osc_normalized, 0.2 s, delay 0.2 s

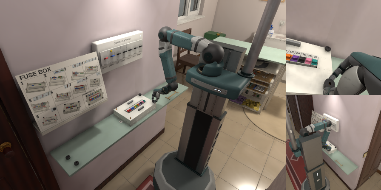R 52 -370 83, 28 -16 -95, -42 -91 2, 9, tips 14 29 124, 16 62 125, 7 45 63. Base. Camera 1018 339 936, -63 -54 -56, -66 75 3

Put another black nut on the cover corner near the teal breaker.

[0.000, 0.000, 0.000, 0.000, 0.000, 0.000, 0.81, -0.027, -0.101, 0.026, -0.015, 0.098, 0.035, 0.000, 0.000, 0.000, 0.000, 0.000, 0.000]
